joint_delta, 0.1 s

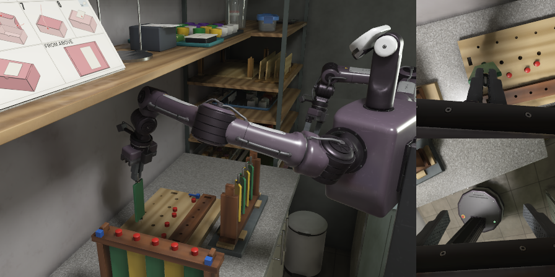R joints 143 74 -137 107 -79 27 115, 439 -344 233, 5 29 -96, 11 -95 -28, 110. L joints 117 45 -123 63 -73 17 -67, 642 415 251, 26 3 -97, 9 -100 -1, 7. Torso joints 840. Base. Camera -315 1049 828, 65 -66 -37, -71 -70 0

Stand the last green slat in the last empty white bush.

R497497499497503501499500 L517538538637470441638493 B500500500
